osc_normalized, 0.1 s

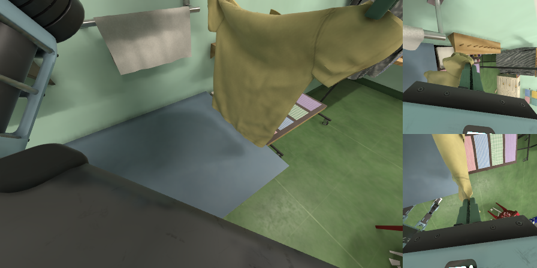R 526 -131 482, 28 -9 -96, 77 -58 27, 4. L 753 183 477, 74 -12 -66, 41 -69 59, 3. Base. Head 20 52. Camera 179 26 518, 58 21 -78, 35 -94 0

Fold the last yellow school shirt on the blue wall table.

[0.000, 0.000, 0.000, 0.000, 0.000, 0.000, 0.88, -0.003, 0.000, 0.001, 0.004, -0.007, -0.012, 1.00, 0.000, 0.000, 0.000, 0.000, 0.000]
